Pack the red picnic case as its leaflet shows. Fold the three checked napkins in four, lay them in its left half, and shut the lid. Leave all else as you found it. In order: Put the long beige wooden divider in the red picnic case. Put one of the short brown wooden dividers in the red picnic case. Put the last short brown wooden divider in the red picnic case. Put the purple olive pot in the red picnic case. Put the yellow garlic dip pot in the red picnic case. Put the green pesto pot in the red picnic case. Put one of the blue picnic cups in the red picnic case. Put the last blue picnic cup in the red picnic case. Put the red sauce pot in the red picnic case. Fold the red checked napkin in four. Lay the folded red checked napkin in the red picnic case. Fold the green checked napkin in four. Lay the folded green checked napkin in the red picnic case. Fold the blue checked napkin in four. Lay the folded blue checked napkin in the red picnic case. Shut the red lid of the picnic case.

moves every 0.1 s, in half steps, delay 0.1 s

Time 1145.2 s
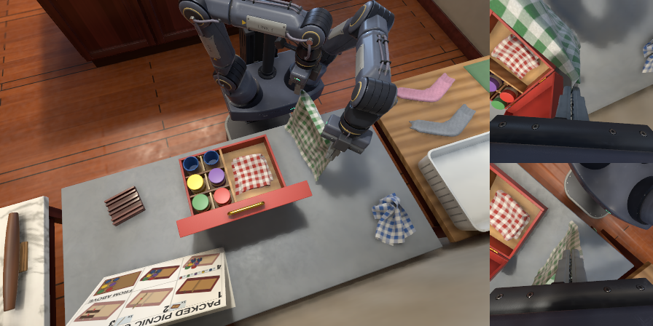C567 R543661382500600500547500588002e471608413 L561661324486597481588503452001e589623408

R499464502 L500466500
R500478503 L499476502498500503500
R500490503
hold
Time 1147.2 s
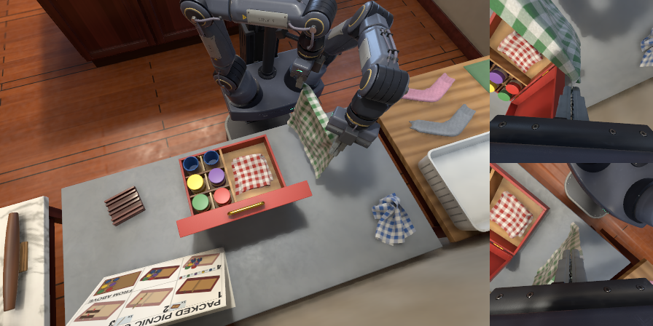C567 R543656382500600500547500588002e472608413 L561656324485597480588504452001e588623408

hold
R500502503 L502502504
R503506502 L503506505
R506512505 L506512505501500498500
R509516505 L509518505
R511522506 L511522506502500497500
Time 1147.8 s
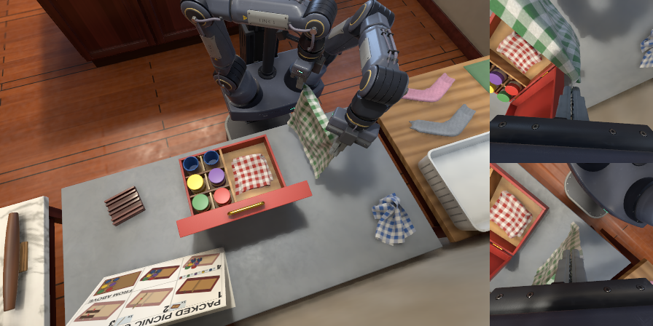C567 R544658383500600500547500588002e472608412 L562658324485597480588504452001e590622409

R513526506 L512524507502500497500
R515528507501500498500 L515526507502500497500
R519530508 L519530508504500498500
R525530510 L525532510505500497500
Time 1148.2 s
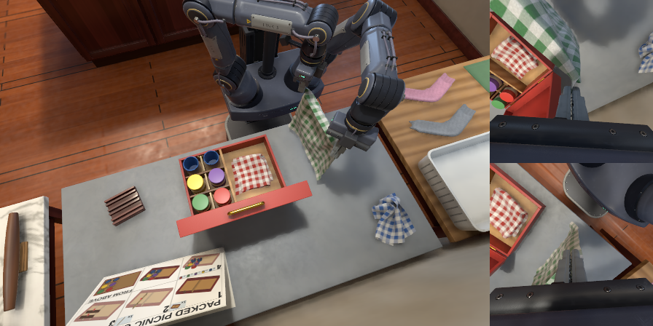C567 R547664384500600500547500588002e475608411 L565664325487598482588503452001e592622410

R531534512 L531534512505500497500
R536534513e532498498 L537534514505500497500
R540536514 L542534515505500497500
R542538515 L543536513507500495500
